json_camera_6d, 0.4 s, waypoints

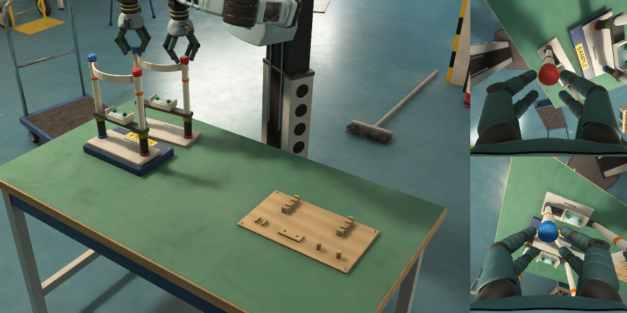R -347 -368 1988, 0 85 52, 99 8 -14, 34, tips 19 -25 131, 19 25 131, -19 25 131, -19 -25 131. L -177 -335 1939, 1 85 52, -89 24 -38, 34, tips 18 25 131, 19 -25 131, -19 -25 131, -19 25 131. Base. Camera 1787, 0 -85 -52
{"right": {"position": [-0.347, -0.368, 1.988], "rotation": [0.160, -0.517, 0.841, 0.987, 0.081, -0.139], "gripper": 0.034, "thumb": [0.019, -0.025, 0.131], "index": [0.019, 0.025, 0.131], "middle": [-0.019, 0.025, 0.131], "ring": [-0.019, -0.025, 0.131]}, "left": {"position": [-0.177, -0.335, 1.939], "rotation": [0.454, 0.466, -0.760, -0.891, 0.242, -0.384], "gripper": 0.034, "thumb": [0.018, 0.025, 0.131], "index": [0.019, -0.025, 0.131], "middle": [-0.019, -0.025, 0.131], "ring": [-0.019, 0.025, 0.131]}, "base": [0.000, 0.000, 0.000]}

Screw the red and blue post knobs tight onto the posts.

{"right": {"position": [-0.330, -0.371, 1.993], "rotation": [-0.757, -0.342, 0.557, 0.653, -0.398, 0.644], "gripper": 0.034, "thumb": [0.019, -0.025, 0.131], "index": [0.019, 0.026, 0.131], "middle": [-0.019, 0.024, 0.131], "ring": [-0.019, -0.025, 0.131]}, "left": {"position": [-0.188, -0.328, 1.925], "rotation": [0.997, 0.038, -0.063, -0.073, 0.521, -0.850], "gripper": 0.034, "thumb": [0.018, 0.025, 0.131], "index": [0.019, -0.025, 0.131], "middle": [-0.019, -0.024, 0.131], "ring": [-0.019, 0.025, 0.131]}, "base": [0.000, 0.000, 0.000]}
